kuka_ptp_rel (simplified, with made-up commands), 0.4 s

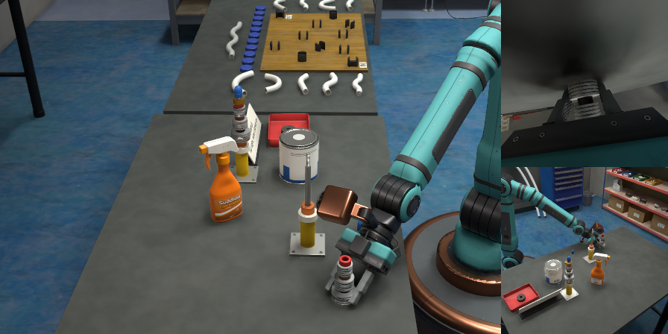R joints -37 0 125 2 3 -2, 616 422 17, 63 48 -62, -61 80 0, 48. Camera 939 1421 967, -12 -84 -53, -99 17 -4

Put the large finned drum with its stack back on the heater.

PTP_REL {A1 -0.01, A2 -0.56, A3 -0.61, A4 -0.42, A5 1.24, A6 0.37}
GRIP(38.0)
